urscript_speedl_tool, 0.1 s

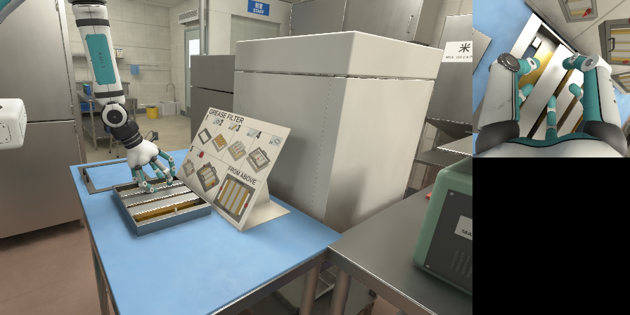R -234 359 801, 42 88 20, 33 5 -94, 70, tips 0 -43 147, 40 -13 147, 25 34 147, -25 35 146, -41 -13 147. Base. Camera 408, 1 32 95, 100 -4 0

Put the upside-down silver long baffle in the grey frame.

speedl(in_tool([0.000, 0.000, 0.000, 0.00, 0.00, 0.00]), a=5)
rq_move(148)
set_thumb([0.000, 0.000, 0.000])
set_index([0.000, 0.000, 0.000])
set_middle([0.000, 0.000, 0.000])
set_ring([0.000, 0.000, 0.000])
set_little([0.000, 0.000, 0.000])
set_base([0.000, 0.000, 0.00])
